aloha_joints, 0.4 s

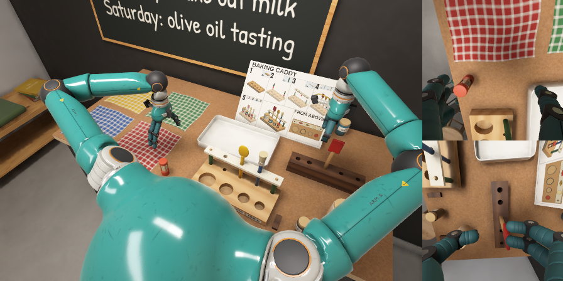R joints 120 61 -76 77 104 -100 41, 572 -207 249, 0 0 -100, 100 5 0, 36, tips 0 -27 129, 12 26 131, -12 26 131. L joints 77 102 -48 127 -76 87 43, 380 338 145, -1 0 -100, 100 -8 -1, 126, tips 0 75 145, 12 -74 147, -12 -74 147. Torso joints 418. Base. Camera -141 -183 828, 60 36 -71, 51 -86 0
[1.351, 1.772, -0.831, 2.210, -1.332, 1.526, 0.757, 1.00, 0.000, 0.075, 0.145, 0.012, -0.074, 0.147, -0.012, -0.074, 0.147, 2.097, 1.070, -1.325, 1.349, 1.821, -1.750, 0.722, 0.29, 0.000, -0.027, 0.129, 0.012, 0.026, 0.131, -0.012, 0.026, 0.131, 0.418, 0.000, 0.000, 0.000]

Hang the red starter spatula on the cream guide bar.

[1.353, 1.774, -0.830, 2.210, -1.330, 1.527, 0.756, 1.00, 0.000, 0.075, 0.145, 0.012, -0.074, 0.147, -0.012, -0.074, 0.147, 2.069, 1.061, -1.351, 1.169, 1.780, -1.751, 0.518, 0.29, 0.000, -0.028, 0.129, 0.012, 0.026, 0.131, -0.012, 0.026, 0.131, 0.418, 0.000, 0.000, 0.000]
